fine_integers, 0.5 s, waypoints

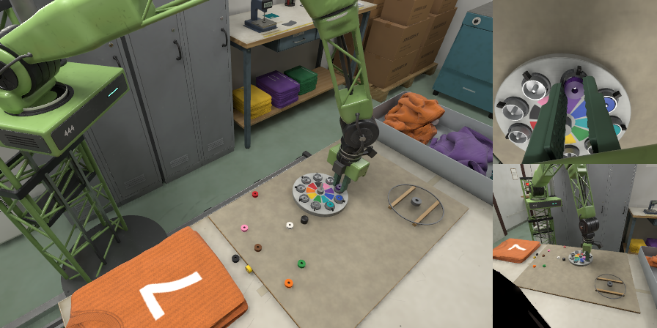R 913 133 37, 0 0 -100, 76 -65 0, 20. Base. Camera 779 -555 741, -18 71 -68, 97 24 -1
91254,13270,3704,-28519,-13175,29,1960,0,0,0

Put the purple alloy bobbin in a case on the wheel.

91249,13264,3550,-28522,-13176,21,2964,8,2,-1
